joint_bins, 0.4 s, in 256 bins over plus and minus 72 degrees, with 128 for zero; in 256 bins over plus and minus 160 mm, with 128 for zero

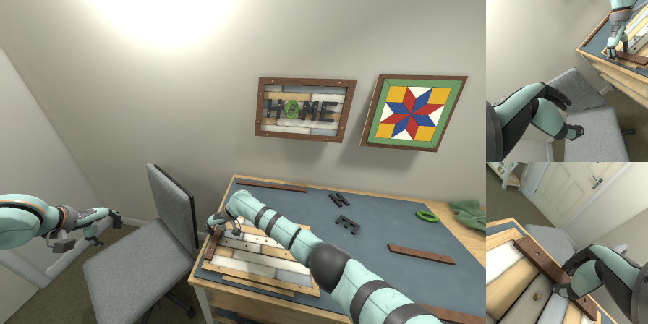R joints 63 5 -46 52 86 -69 -19, 527 104 39, -1 1 -100, 20 98 0, 25, tips 12 19 105, 17 56 105, 3 56 105. L joints 86 110 -95 129 81 -42 52, 412 370 208, 0 0 -100, -98 18 0, 41, tips 13 -12 105, 18 -66 105, 3 -66 106. Torso joints 272. Base. Head 0 27. Camera 136 3 621, 84 0 -54, 0 -100 0

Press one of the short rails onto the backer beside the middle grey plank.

130 131 128 135 129 123 135 112 128 125 128 128 133 128 128 133 128 128 128 128 128 128 128 128 132 128 128 128 128 128 128 128 128 128 128 128 128 128 128 128
